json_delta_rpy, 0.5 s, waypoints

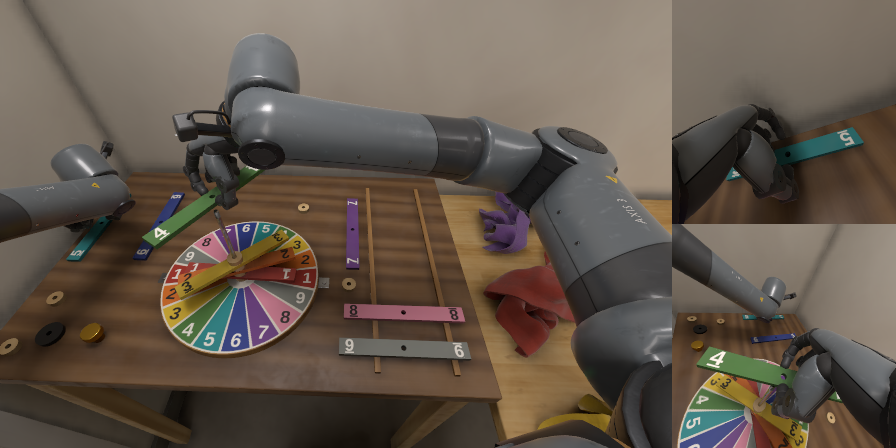R 513 92 213, -18 20 -96, 84 54 -4, 12, tips 17 26 108, 26 64 110, 6 45 63, -14 43 57. L 733 422 21, 27 -5 -96, -7 -100 3, 24, tips 17 -19 108, 26 -74 109, 6 -43 74, -13 -40 66. Base. Camera 129 -18 526, 67 -15 -73, -22 -98 0

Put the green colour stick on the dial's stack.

{"right": {"position": {"x": -10.6, "y": 0.4, "z": -12.7}, "rotation": {"roll": -1.0, "pitch": -1.0, "yaw": 0.1}, "grip": 0.00, "thumb": {"thumb_x": 0.9, "thumb_y": 3.0, "thumb_z": -2.0}, "index": {"index_x": 0.0, "index_y": -7.1, "index_z": -3.1}, "middle": {"middle_x": 0.0, "middle_y": 0.0, "middle_z": -0.1}, "ring": {"ring_x": 0.1, "ring_y": -0.4, "ring_z": 0.0}}, "left": {"position": {"x": -0.3, "y": -0.3, "z": 0.1}, "thumb": {"thumb_x": 0.1, "thumb_y": -0.4, "thumb_z": -0.1}, "index": {"index_x": -0.6, "index_y": -0.5, "index_z": -0.1}, "middle": {"middle_x": 0.0, "middle_y": -0.2, "middle_z": -0.7}, "ring": {"ring_x": -0.2, "ring_y": 0.0, "ring_z": 0.1}}}
